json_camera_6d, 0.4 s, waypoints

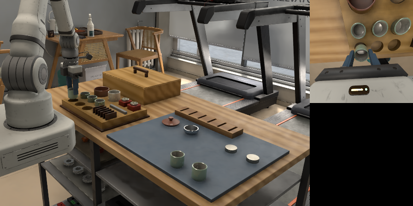R -366 -56 1461, -2 94 35, 66 28 -70, 43. Base. Camera 554, 2 -94 -35
{"arm": {"position": [-0.366, -0.056, 1.461], "rotation": [0.752, -0.216, 0.623, 0.659, 0.277, -0.700], "gripper": 0.043}, "base": [0.000, 0.000, 0.000]}

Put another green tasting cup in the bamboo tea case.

{"arm": {"position": [-0.367, -0.052, 1.464], "rotation": [0.753, -0.216, 0.622, 0.658, 0.281, -0.699], "gripper": 0.038}, "base": [0.000, 0.000, 0.000]}
